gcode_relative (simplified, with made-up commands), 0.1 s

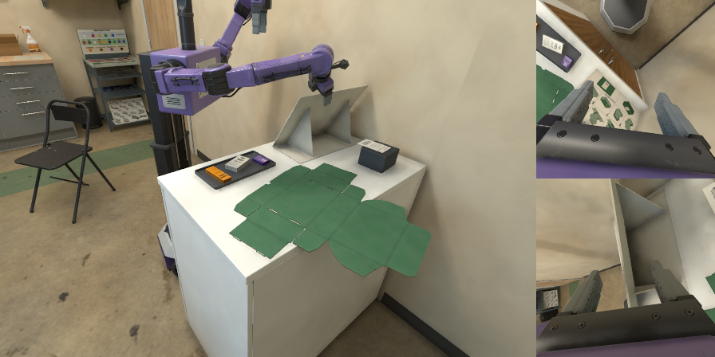R 654 -84 1160, 4 70 -71, 67 -54 -50, 76. L 353 66 1363, 0 0 -100, 0 100 0, 94. Base. Camera 718 -1213 1442, -19 83 -52, 97 25 4

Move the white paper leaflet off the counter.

T1 G91 G1 X-0.4 Y1.8 Z-2.3
